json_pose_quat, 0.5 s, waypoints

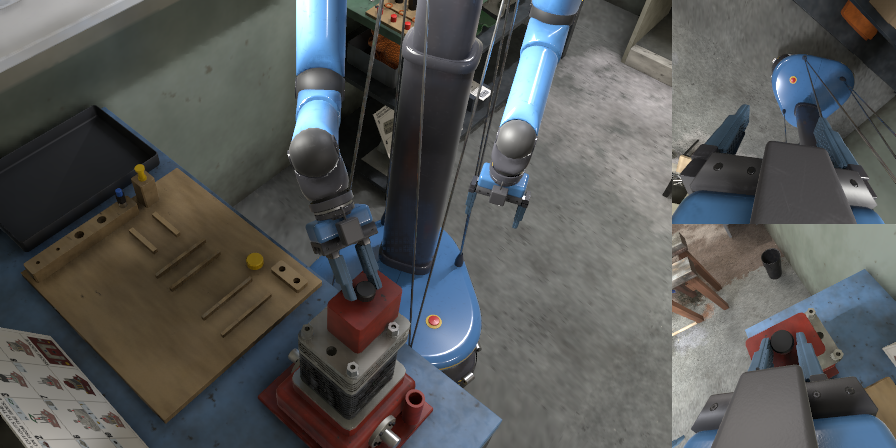R 603 56 1135, 45 54 -71, 76 -65 0, 35. L 161 217 891, 0 0 -100, 0 -100 0, 94. Base. Camera 1188 216 2040, -59 -21 -78, -35 93 2
{"right": {"position": [0.603, 0.056, 1.135], "rotation": [0.163, -0.839, -0.388, -0.346], "gripper": 0.035}, "left": {"position": [0.161, 0.217, 0.891], "rotation": [0.001, 1.000, -0.001, 0.001], "gripper": 0.094}, "base": [0.000, 0.000, 0.000]}

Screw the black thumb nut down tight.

{"right": {"position": [0.611, 0.078, 1.137], "rotation": [0.163, -0.838, -0.388, -0.346]}, "left": {"position": [0.160, 0.216, 0.891]}, "base": [0.000, 0.000, -0.001]}
